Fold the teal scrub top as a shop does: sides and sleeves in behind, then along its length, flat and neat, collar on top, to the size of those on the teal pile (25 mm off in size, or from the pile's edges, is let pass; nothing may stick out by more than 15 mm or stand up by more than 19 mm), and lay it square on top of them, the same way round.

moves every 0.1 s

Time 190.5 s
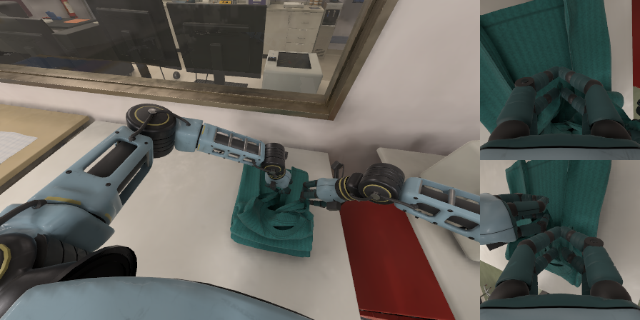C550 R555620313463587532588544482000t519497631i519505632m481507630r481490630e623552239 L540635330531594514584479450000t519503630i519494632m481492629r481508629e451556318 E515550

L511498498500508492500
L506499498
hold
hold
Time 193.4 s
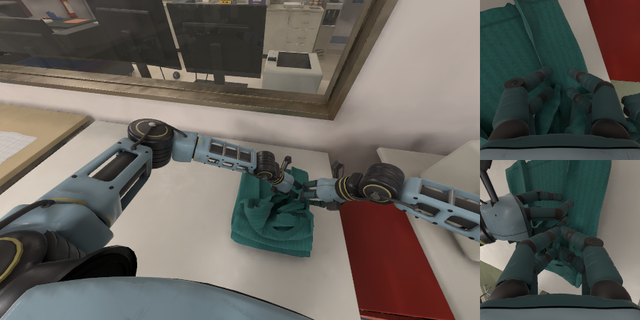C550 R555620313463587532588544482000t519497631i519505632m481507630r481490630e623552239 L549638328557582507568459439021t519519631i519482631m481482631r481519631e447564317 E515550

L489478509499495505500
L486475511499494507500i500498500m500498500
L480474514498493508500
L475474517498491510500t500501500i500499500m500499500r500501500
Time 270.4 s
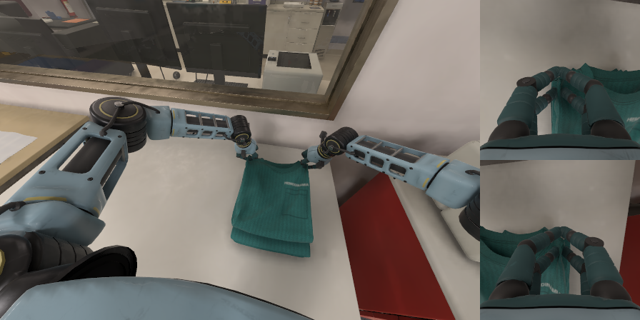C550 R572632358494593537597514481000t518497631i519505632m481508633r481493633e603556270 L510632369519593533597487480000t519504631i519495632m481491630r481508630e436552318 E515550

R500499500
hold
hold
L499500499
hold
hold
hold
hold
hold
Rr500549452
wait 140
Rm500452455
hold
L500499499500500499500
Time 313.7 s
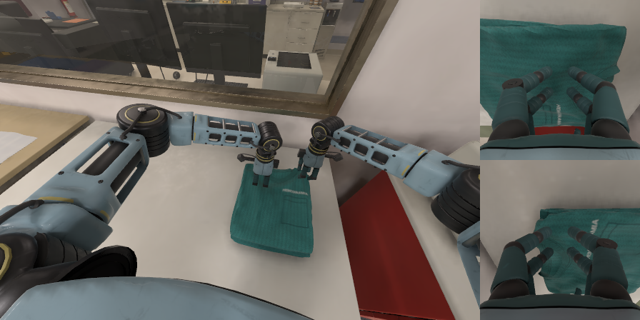C550 R565631344500600500480500402022t519481631i519519631m481519631r481481631e596557275 L520631335500600500520500598022t519519631i519481631m481481631r481519632e448555318 E515550

R502519509 L504519486
R501522504 L502522493
R500522500 L500522497
R500520499 L499521499
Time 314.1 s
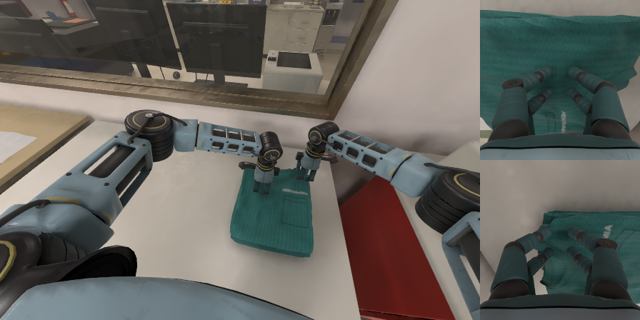C550 R565638346500600500480500402022t519481631i519519631m481519631r481481631e593561277 L521638332500600500520500598022t519519631i519481631m481481631r481519632e449559318 E515550

R499517499 L499516499
R499514499 L500512499
R499509499 L500508499
R500506499
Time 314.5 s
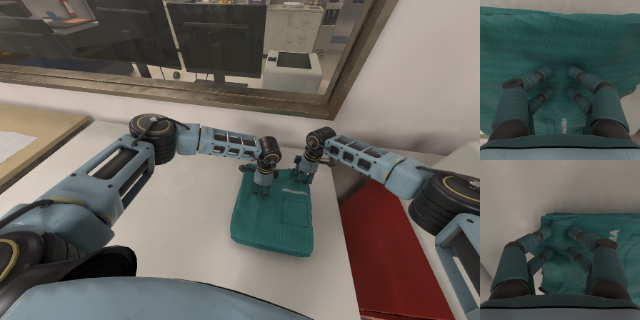C550 R565642346500600500480500402022t519481631i519519631m481519631r481481631e591563277 L521641333500600500520500598021t519519631i519482631m481481631r481519632e450561317 E515550

L499504500
R500501499 L499502500
R500496499 L499498500i500499501
R500490499i500501500m500501500 L499492500m500499501
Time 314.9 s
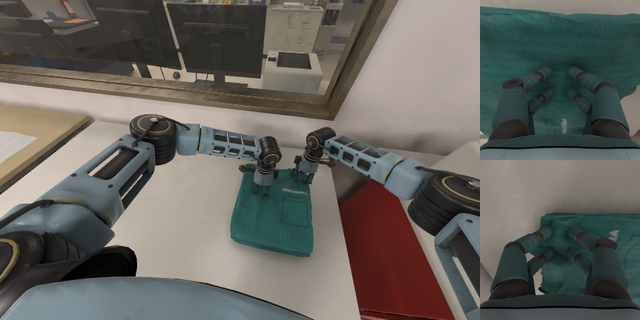C550 R565642346500600500480500402022t519481631i519519631m481518631r481481631e591564277 L521641333500600500520500598021t519519631i519482631m481481631r481519632e450561318 E515550

R500481499 L499483499i500498501
R497474497 L498476500
R488472488 L493473503
R477474477 L487474508i500500499
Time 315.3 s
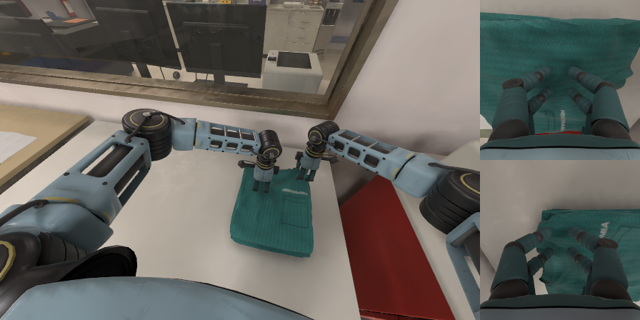C550 R563634344500600501480501402022t519481631i519519631m481519631r481481631e594560276 L520634333500600500520500598022t519519631i519480631m481480632r481519632e448558318 E515550

R466480466 L480480513
R459486459 L475486517
R458492458 L475492517m500501499
R462496462 L477496515
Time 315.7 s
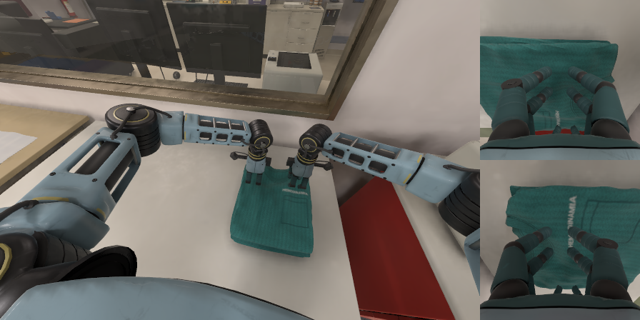C550 R551630332500600501480501402022t519481631i519520631m481519631r481481631e598557274 L513630338500600500520500598022t519519631i519481630m481481631r481519632e442555318 E515550

R474498473 L484498510
R485499485 Li500500501
hold
hold
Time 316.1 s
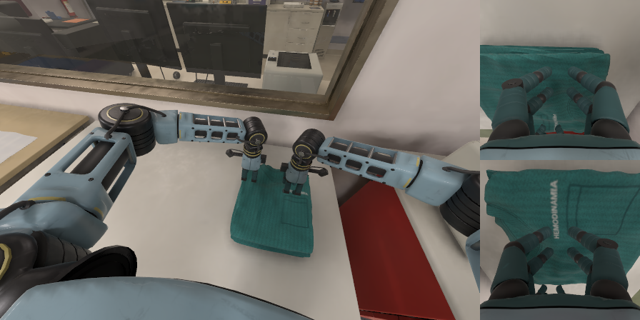C550 R546630327500600501480501402022t519481631i519520631m481519631r481481631e599557274 L510630341500600500520500598022t519519631i519481631m481481631r481519632e439555318 E515550

hold
hold
R500506499 L500506499
R500513499 L500513499
R500520499 L500520499
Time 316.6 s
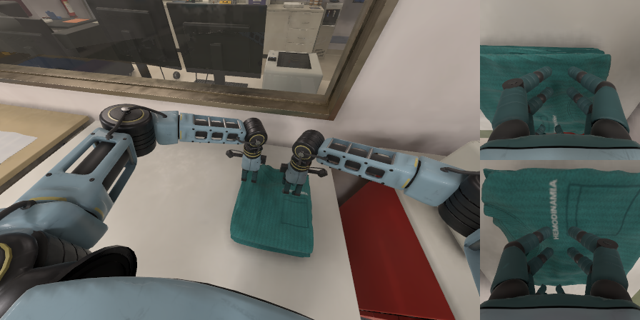C550 R546631327500600500480500402022t519481631i519520631m481519631r481481631e598558274 L510630341500600500520500598022t519519631i519481631m481481631r481519632e440556318 E515550

R500522499 L500522499
R500522499 L500522499
R500520498 L499520499
R500516499 L499516499
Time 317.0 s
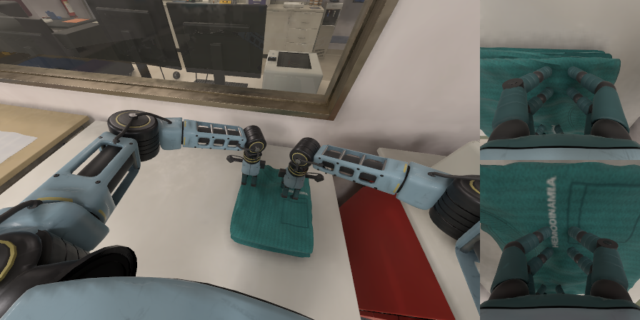C550 R546638327500600500480500402022t519481631i519520631m481519631r481481631e597561274 L510638341500600500520500598022t519519631i519481631m481481631r481519632e441559318 E515550

R500513499 L499513498
R500509499 L499509499
R499506499 L500506499
Lr500500499
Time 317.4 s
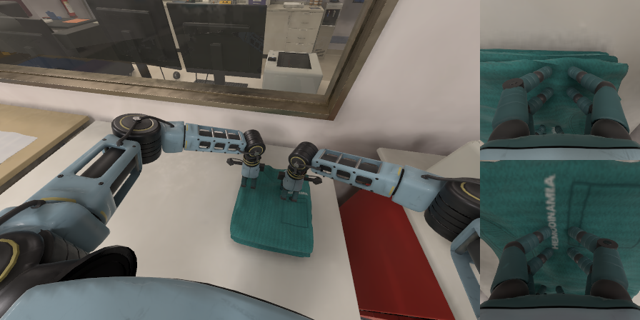C550 R546642327500600500480500402022t519481631i519519631m481519631r481481631e596563274 L510642341500600500520500598022t519519631i519481631m481482631r481519632e441561318 E515550

R500501499 Lm500499501
R500496500 L500497499
R500490500 L499491499i500500499r500501500
R500482499t500501500i500499500 L499482499m500499501
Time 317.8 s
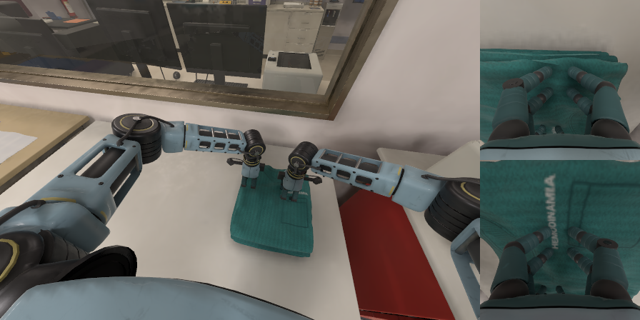C550 R546641327500600500480500402022t519481631i519519631m481519631r481481631e596562274 L510641341500600500520500598022t519519631i519481631m481481631r481519631e441561318 E515550

R500475499500499500500 L499476499
R501475499500496500500i500499500e503487500 L500476499501503500500
R502479500501493500500t500499500i500501500r500499500e503487500 L500480499501506500500t500501500i500499500
R503482501501490500500 L500483501501508500500m500500499
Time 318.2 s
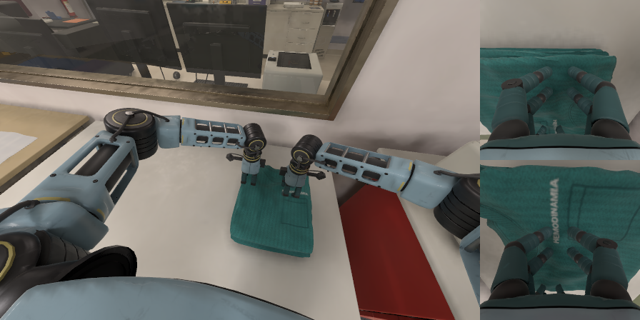C550 R547634327500600501484501401021t519481631i519519631m481519631r481481631e598559274 L510634341500600501522499598022t519519631i519481630m481480632r481519631e440557318 E515550

R504485501501488499500 L499486501501509500500
R505485502502487499500 L499487501501511500500
R505487502502486499500i500501500m500501500r500499500 L499487502502512500500r500501500
R506489503502485499500 L499489502502513500500
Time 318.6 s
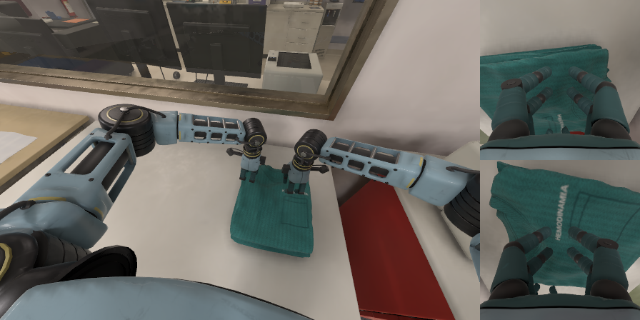C550 R548629328501600502497503400023t519480631i519520631m481519631r481480631e599556273 L510630341500600502533498594023t519520631i519480630m481480631r481519631e439555318 E515550

R506491503502484499500t500499500 L500490502502514500500m500499500
R507494503502484499500m500501500 L500493502502515500500
R507495503502483499500 L500494502502515500500t500501500r500501500
R507496504502482499500 L499495503503516500500
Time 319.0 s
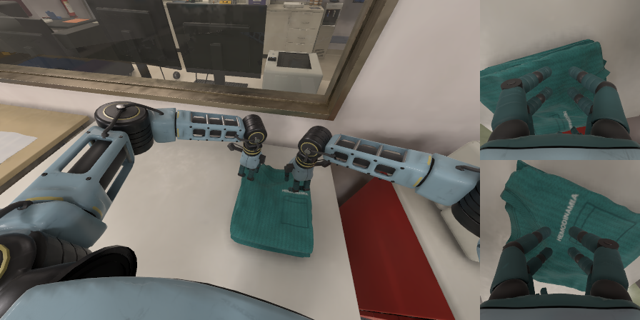C550 R550627330501600505516505401025t519479631i519520631m481520631r481480631e601554272 L510627342501600504548496588023t519520631i519480630m481480631r481520631e438554318 E515550

R508496505503482498500i500501500m500501500r500499500 L499495503503517501500i500499500
R508496505503481498500 L499496504503518501500
R508496505503481498500t500499500 L499496504503518501500m500499500
R508496505503480498500 L499497504503519501500
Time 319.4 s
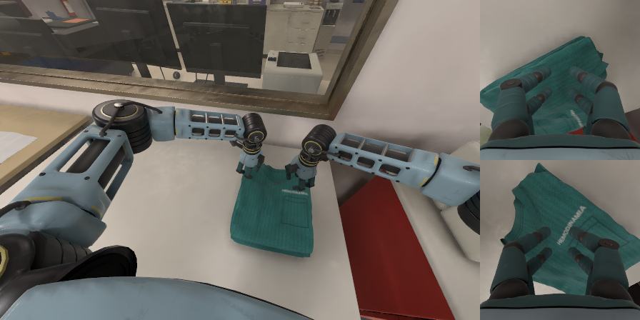C550 R553626332501600508536507407026t519479631i519521631m481521631r481479631e602554271 L510626344501600507564494577025t519521631i519480631m481479631r481521631e438553318 E515550

R509496506503480497500 L499497505503520501500t500501500i500499500r500501500
R509497506503480497500 L499497505504521501500e500495500
R510497506503480497500i500501500m500501500r500499500 L500496506504521501500
R510497506503479497500 L500496506504521501500
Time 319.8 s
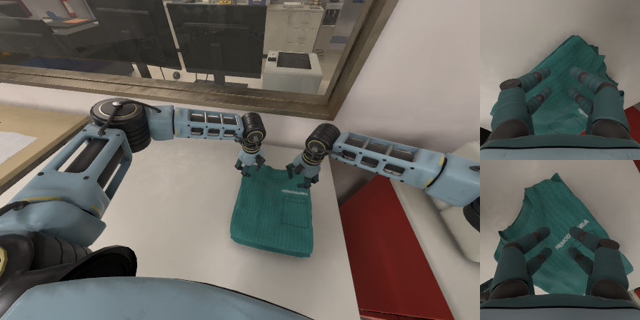C550 R556626334502599511556508418027t519478631i519521631m481521631r481479631e603553270 L509626346502599511580492560027t519522631i519479631m481479631r481522631e437552318 E515550

R510498506503479497500 L500497506504522502500i500499500m500499500
R510498507503479496500 L499497507504522502500
R510498508503479496500t500499500 L499498507505523503500
R511498508503479496500 L499498507505523503500
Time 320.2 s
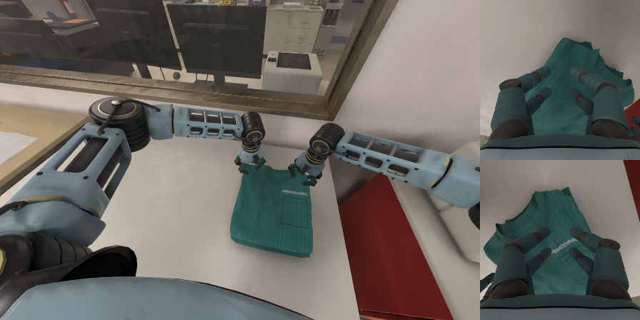C550 R559625336503599515574508434027t519478631i519522631m481522631r481478631e604553270 L509625348503599514592492538027t519522631i519478631m481478631r481522631e437551318 E515550

R511498508503479496500 L499498507505523503500t500501500r500501500
R511498507503479495500 L500498507505523503500
R510498507503479495500i500501500m500501500r500499500 L500499507505523503500
R510499507503479495500 L500499507505522503500
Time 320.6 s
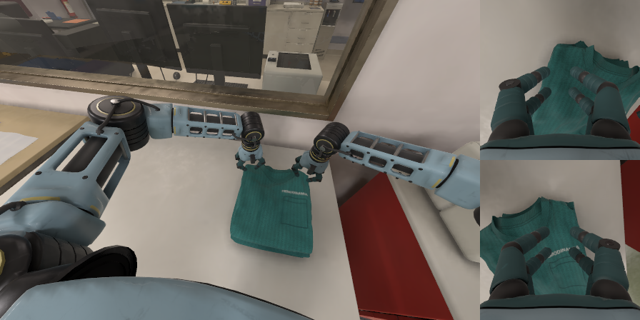C550 R563625339504598519588506453028t519478631i519522631m481522631r481478631e605552269 L509625351503598519599494512028t519522631i519478631m481478631r481522631e437551318 E515550

R510499508503480495500 L500499507505522504500i500499500m500499500
R510499508503480495500 L499499507505522504500
R510499508503482495500 L499499507504521504500
R507499505502487496500 L499499505503515503500
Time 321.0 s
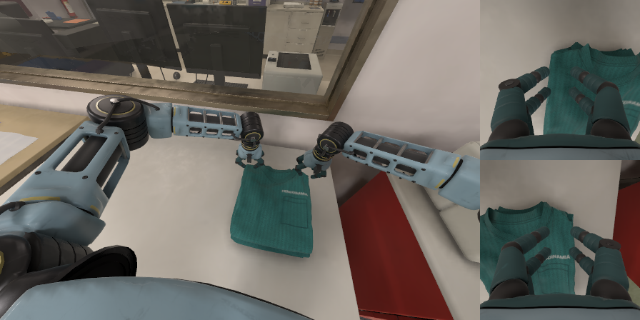C550 R566625342504597523597502474029t519478631i519523631m481523631r481477631e605552268 L510625354504597523599498487029t519523631i519477631m481477631r481523631e437550318 E515550

hold
hold
hold
hold
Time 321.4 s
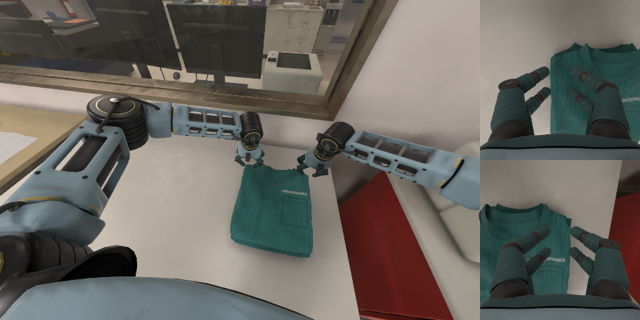C550 R567625343505597524598500480029t519478631i519523631m481523631r481477631e606552268 L510625355505597524598500480029t519523631i519477631m481477631r481523631e437550318 E515550

R497499488 L498499488
R495499477 L495499477
R493499465 L493499465
R492499459 L492499459
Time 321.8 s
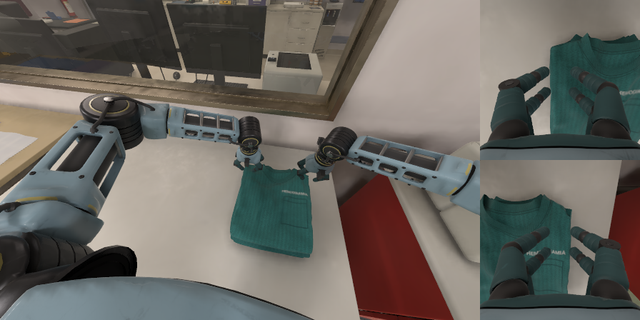C550 R566625336505597524598500480029t519478631i519523631m481523631r481477631e608552265 L508625348505597524598500481029t519523631i519477631m481477631r481523631e435549318 E515550

R491500458e510501488 L491500458e489495498
R492500462e513497485 L492500463
R495500474 L494500474
R497500486 L497500486
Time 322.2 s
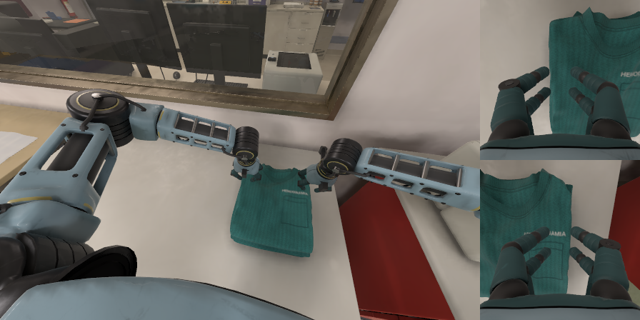C550 R564624326505597525598500480029t519478631i519523631m481523631r481477631e613550260 L506624337505597524598500480029t519523631i519477631m481477631r481523631e431547318 E515550

R499500494
hold
hold
hold
R497499488 L497499488
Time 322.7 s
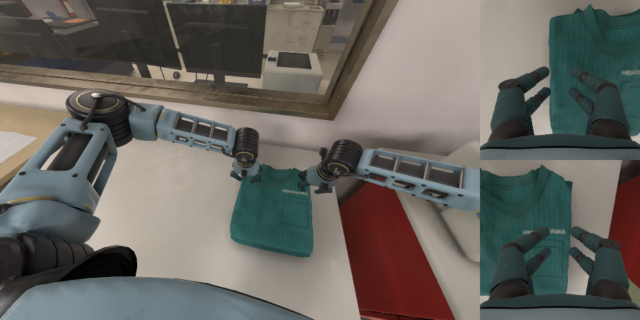C550 R564624325505597524598500480029t519478631i519523631m481523631r481477631e613550259 L506624336505597524598500481029t519523631i519477631m481477631r481523631e431547317 E515550

R495500477 L495499477
R493500465 L493499465
R492500459 L492500459
R491499459 L491500459
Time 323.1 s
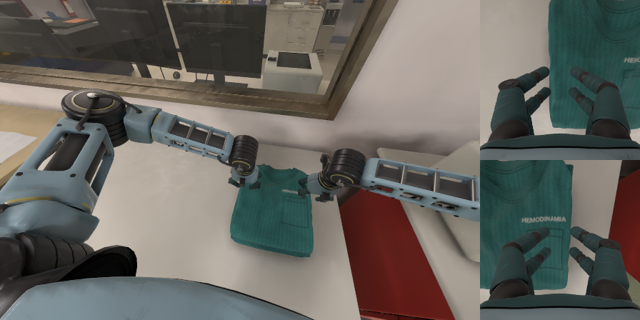C550 R562624316505597524598500480029t519478631i519523631m481523631r481477631e616550255 L504624328505597524598500480029t519523631i519477631m481477631r481523631e429547317 E515550

R492500463 L492500463
R495500475 L494500475
R497500486 L497500486
hold
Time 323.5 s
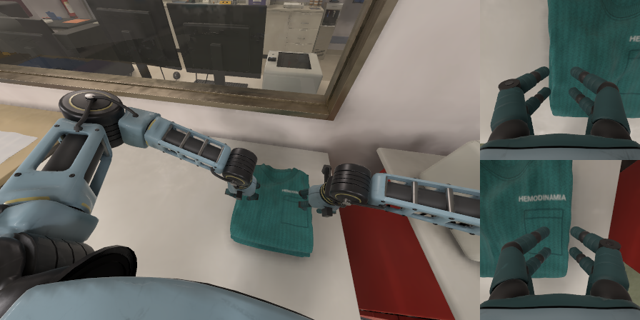C550 R560624307505597524598500480029t519478631i519523631m481523631r481477631e618550252 L502624319505597524598500481029t519523631i519477631m481477631r481523631e428547317 E515550

hold
hold
R497499488 L497499488
R495499477 L495499477
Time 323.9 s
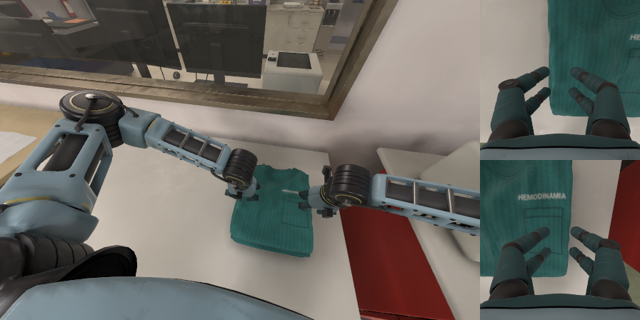C550 R560624306505597524598500480029t519478631i519523631m481523631r481477631e618550251 L502624318505597524598500481029t519523631i519477631m481477631r481523631e428547317 E515550

R493500465 L493500465e501499501
R492500459 L492500460e505499501
R492500459 L491500459
R492500463e505500490 L492500463
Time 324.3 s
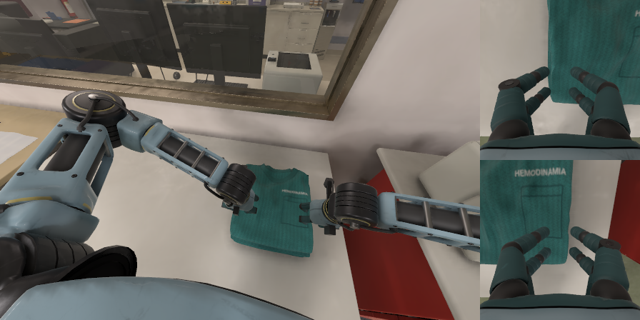C550 R558624295505597524598500480029t519478631i519523631m481523631r481477631e620551247 L500624306505597524598500480029t519523631i519477631m481477631r481523631e429547317 E515550

R494499475 L494500474
hold
R498500494
hold
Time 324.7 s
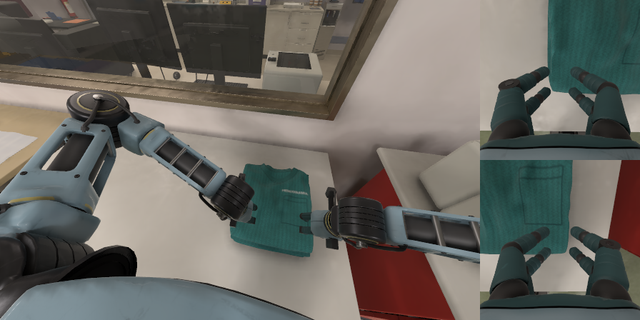C550 R556624288505597524598500480029t519478631i519523631m481523631r481477631e621551246 L499624300505597524598500480029t519523631i519477631m481477631r481523631e430548318 E515550

hold
hold
L506499505498500500500i500501500m500501500
L513500512495500501500t500499500i500500501r500499500
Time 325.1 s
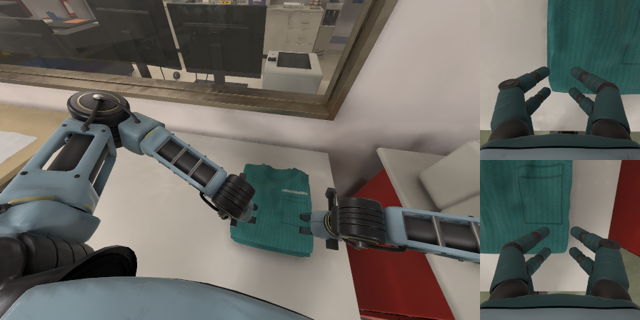C550 R556624288505597524598500480029t519478631i519523631m481523631r481477631e621551246 L499624300505597524598500480029t519523631i519477631m481477631r481523631e430548318 E515550

L520500518493500501500t500496499i500505499m500506499r500494499
L524501521492500501500t500498500i500502500m500502500r500498500
L526502523492500501500t500495499i500507498m500507498r500493498
L526503524492500501500t500501500i500499500m500499500r500501500
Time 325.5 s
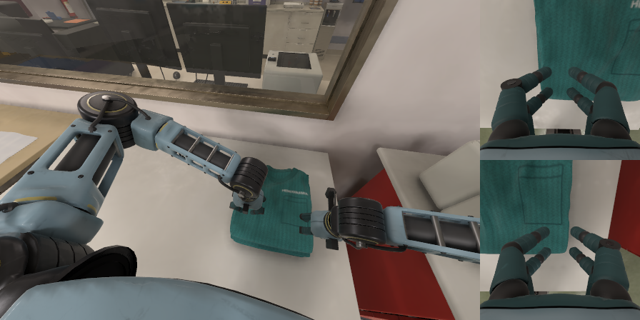C550 R556624288505597524598500480029t519478631i519523631m481523631r481477631e621551246 L507625307502599514598500481021t519519631i519481630m481482630r481518630e434548318 E515550

L527504524492500501500t500497499i500504499m500504499r500495499
L527505524492500501500t500501501i500499501m500498501r500501501
L526508523493500501500t500497499i500504499m500504499r500496499
L525510522494500501500t500501501i500498501m500498501r500502501
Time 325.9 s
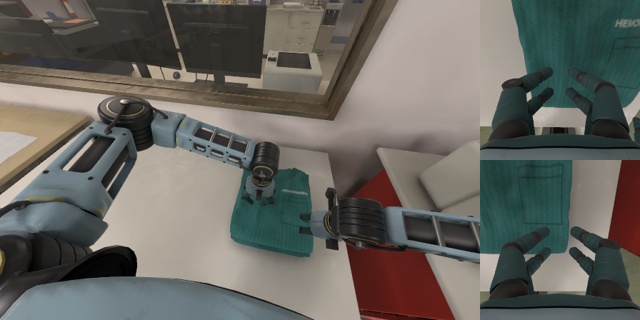C550 R556624288505597524598500480029t519478631i519523631m481523631r481477631e621551246 L516627315500600505598501481019t519518630i519483630m481483630r481516630e441551319 E515550

L523513519495500500500i500499501m500499501
L520514517496500500500
L513516511
L506517506
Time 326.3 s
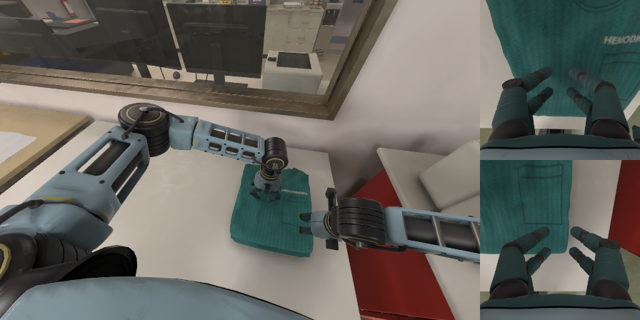C550 R556624288505597524598500480029t519478631i519523631m481523631r481477631e621551246 L522632320500600500598500481022t519519631i519481631m481481631r481518631e448555318 E515550

L501519502
L500519500
L499519499
L499518499
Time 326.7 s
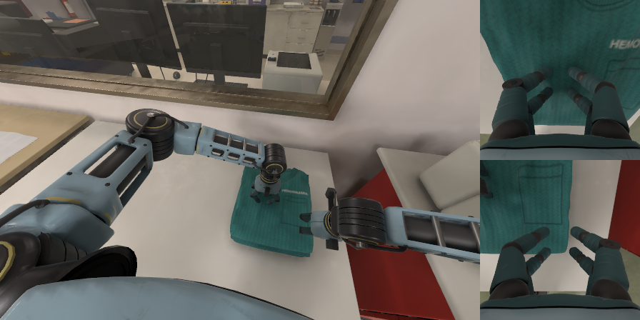C550 R556624288505597524598500480029t519478631i519523631m481523631r481477631e621551246 L522638321500600500598500480022t519519631i519481631m481481631r481518631e450558318 E515550

L499516499
L499513499
L499509499
L499507500
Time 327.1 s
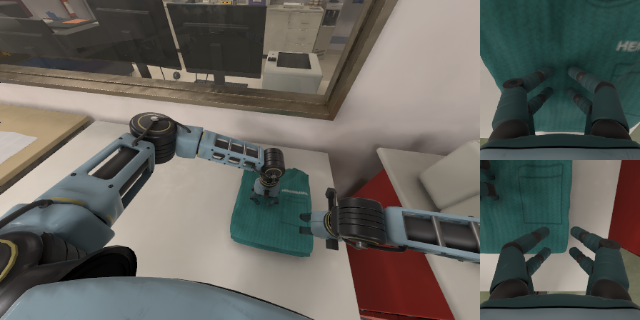C550 R556624288505597524598500480029t519478631i519523631m481523631r481477631e621551246 L523641321500600501598500481020t519519631i519483630m481481631r481518631e451560318 E515550

Lr500501500
Li500498501
Li500497501
L499503499
L499498499i500496502
L499492499
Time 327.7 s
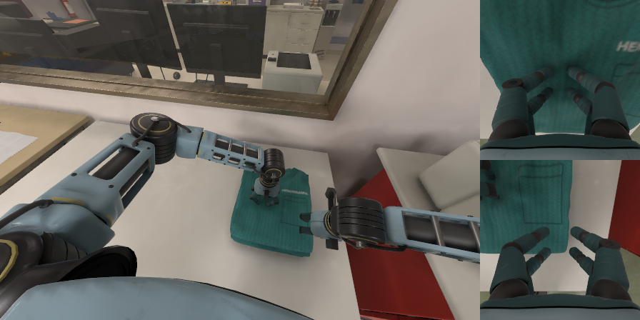C550 R556624288505597524598500480029t519478631i519523631m481523631r481477631e621551246 L523641321500600501598500481020t519519631i519482630m481481631r481519631e451560318 E515550

L499484500i500496502r500501501
L498477499t500501500i500496502m500499500
L497472498501500500500i500497501r500501500
R499499499 L495471497503500499500t500501500i500498500
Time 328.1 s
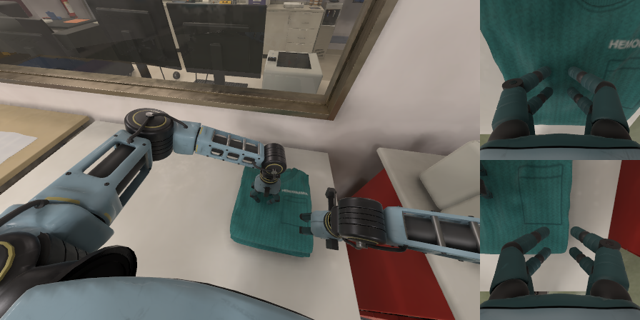C550 R556624288505597524598500480029t519478631i519523631m481523631r481477631e621551245 L522635321500600501598500481025t519520631i519479632m481481631r481520631e449557318 E515550

L493473495506500499500i500500499m500499500e492481502
L490475494508500498500t500502500i500500499m500498500r500502500e487479502
L485479492510500498500e486481502
L481483490512500498500t500503500i500498500m500497500r500503500
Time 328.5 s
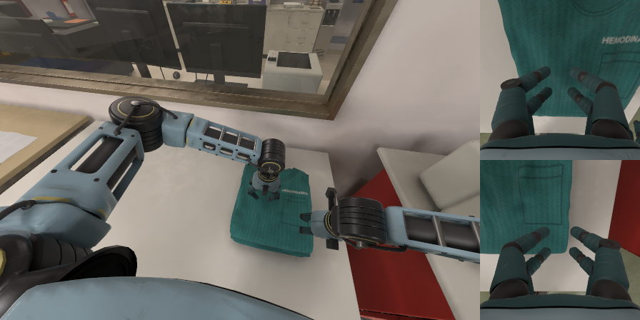C550 R556624288505597524598500480029t519478631i519523631m481523631r481477631e621551245 L520627319502600509598500480027t519521631i519479631m481479631r481521631e445551319 E515550

L477488489513500498500
L476492489512500498500i500499500
L482496492509500498500
L490498495
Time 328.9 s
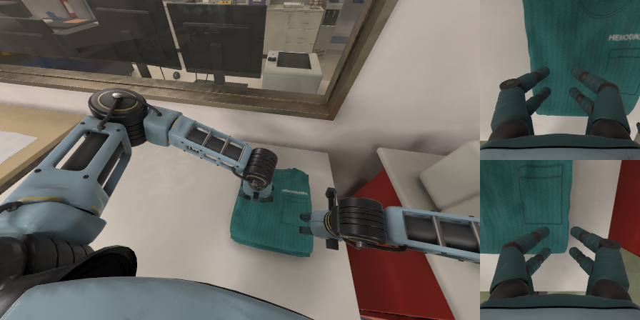C550 R556624288505597524598500480029t519478631i519523631m481523631r481477631e621551246 L514624317504598521598500480030t519523631i519477631m481477631r481523631e439547319 E515550

hold
hold
hold
L493500495
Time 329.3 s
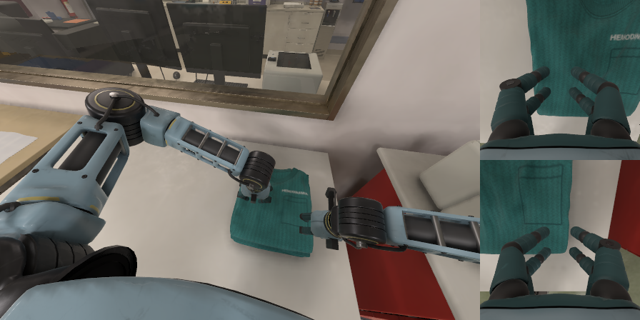C550 R556624288505597524598500480029t519478631i519523631m481523631r481477631e621551245 L512624316505597524598500481030t519523631i519477631m481477631r481523631e438547319 E515550

L486500491
L477499486
L471499484
L470498485
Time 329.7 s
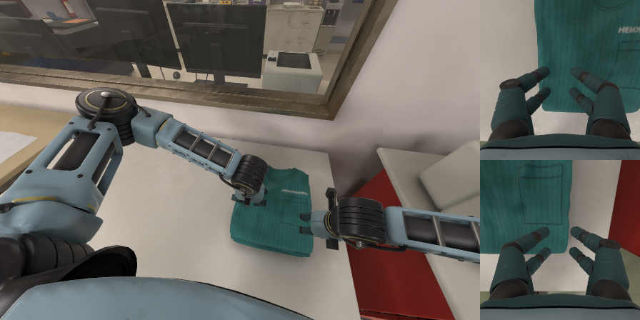C550 R556624288505597524598500480029t519478631i519523631m481523631r481477631e621551245 L507624313505597524598500480030t519523631i519477631m481477631r481523631e433547318 E515550

L472498487
L481498492
hold
L496500498
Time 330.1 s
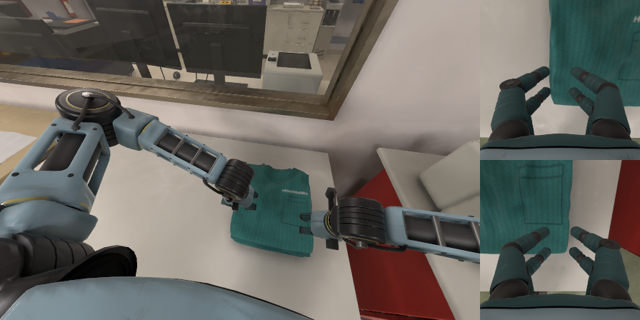C550 R556624288505597524598500480029t519478631i519523631m481523631r481477631e621551246 L500623310505597524598499481030t519523631i519477631m481477631r481523631e427546317 E515550

hold
hold
L504500503498497500500t500497499i500505499m500504499r500496499
L508500507496493499500t500493498i500511497m500510497r500490497
